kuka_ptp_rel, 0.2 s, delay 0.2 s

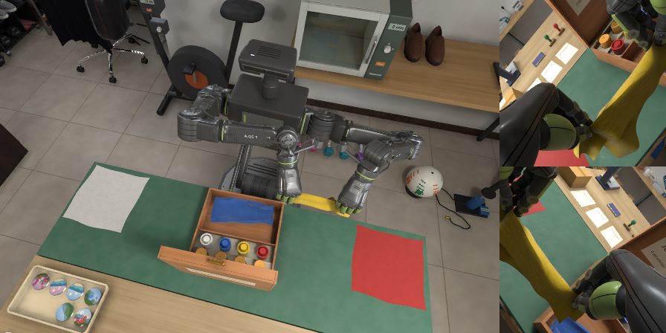R joints 120 -5 -86 96 86 -80 78, 353 177 949, -3 -2 -100, 89 45 -3, 0, tips 15 38 126, 22 52 126, 3 54 127, -13 48 122, -28 49 109. L joints 114 92 -76 126 101 -88 21, 336 347 949, -3 0 -100, -96 28 3, 0, tips 15 -43 125, 21 -56 127, 3 -50 125, -13 -47 122, -28 -49 109. Torso joints 228. Base. Camera 844 170 1864, -52 -15 -84, -29 96 1

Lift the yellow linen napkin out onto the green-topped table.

R: PTP_REL {A1 -0.41, A2 -2.26, A3 -0.39, A4 -0.76, A5 -0.58, A6 0.09, A7 1.43}
L: PTP_REL {A1 -0.83, A2 2.43, A3 -0.44, A4 0.39, A5 -0.03, A6 0.24, A7 -2.32}
